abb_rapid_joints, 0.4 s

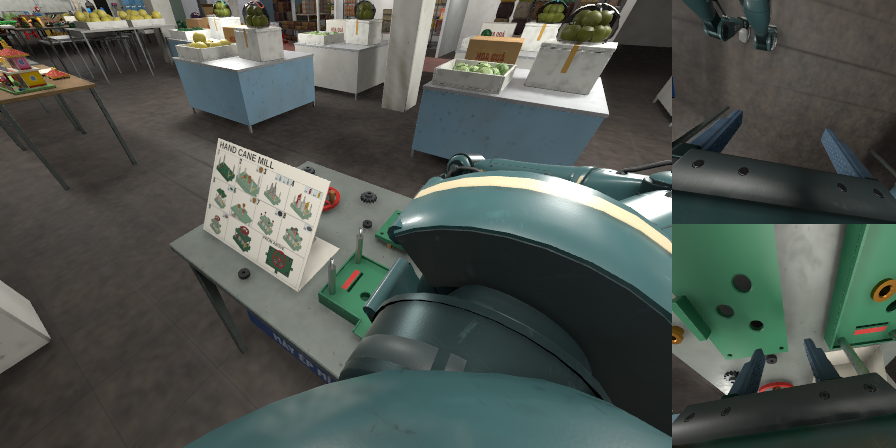R joints 96 126 -112 100 -82 55 -37, 217 -616 918, 37 5 -93, -11 99 1, 55. L joints 110 78 -83 131 111 -107 57, 300 301 1140, 0 1 -100, 0 100 1, 110. Torso joints 449. Base. Head -54 41. Camera 78 -68 1385, 44 -61 -66, -81 -58 0
T_ROB_R: MoveAbsJ [95.7,125.7,-112.3,100.0,-82.5,55.1,-36.7], vmax, fine, tool0;
T_ROB_R: g_MoveTo 55.1;
T_ROB_L: MoveAbsJ [109.8,77.9,-82.9,131.2,111.1,-107.2,56.6], vmax, fine, tool0;
T_ROB_L: g_MoveTo 110.0;
Set_torso [449.0];
Set_base [0.0,0.0,0.0];
Set_head [-54.3,41.4];

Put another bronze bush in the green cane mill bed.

T_ROB_R: MoveAbsJ [93.0,117.0,-107.8,85.1,-85.9,55.6,-10.4], vmax, fine, tool0;
Set_base [-0.1,0.0,0.0];
